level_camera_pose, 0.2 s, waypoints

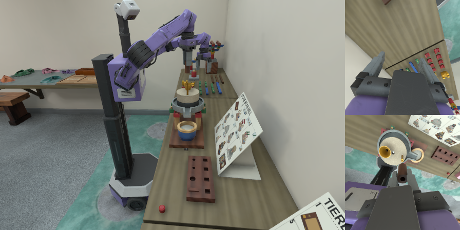R 72 223 1005, 0 100 0, 40 0 -92, 26. L 213 351 1343, 0 100 0, -66 0 75, 94. Base. Camera 1434, -2 47 88, 100 4 0
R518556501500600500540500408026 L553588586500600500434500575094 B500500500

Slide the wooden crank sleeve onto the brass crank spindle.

R518561501500600500540500408000
